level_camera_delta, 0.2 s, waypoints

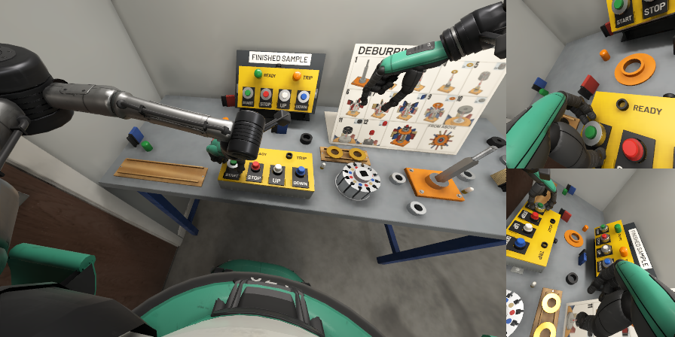R 307 262 380, -1 100 0, -87 -1 49, 19, tips 15 23 124, 15 71 126, 6 43 74, -10 40 66, -21 40 59. L -61 389 290, 2 100 0, 60 -1 -80, 45, tips 15 -17 124, 24 -77 125, 6 -77 125, -10 -40 66, -21 -39 59. Base. Head 9 49. Camera 464, -1 82 57, 100 2 0

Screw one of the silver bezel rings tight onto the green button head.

R500500500500500500501t500500500i500500500m500500500r500500499l500500500 L500499500500450502501t500500500i500499500m500500500r500500500l499500500 B500500500 E500500
